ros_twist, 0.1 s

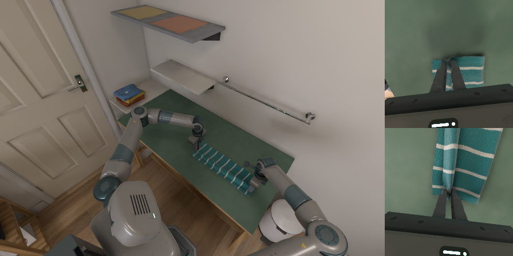R 632 -202 23, 0 0 -100, 100 0 0, 12. L 630 223 20, 0 0 -100, 100 0 0, 14. Base. Camera 68 -214 995, 52 44 -73, 66 -75 2

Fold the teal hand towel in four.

right_twist: {linear: {x: -0.011, y: 0.001, z: -0.003}, angular: {x: 0.00, y: 0.00, z: 0.00}}
right_gripper: {position: 0.019}
left_twist: {linear: {x: -0.008, y: -0.008, z: 0.000}, angular: {x: 0.00, y: 0.00, z: 0.00}}
left_gripper: {position: 0.019}
cmd_vel: {linear: {x: 0.000, y: 0.000}, angular: {z: 0.00}}
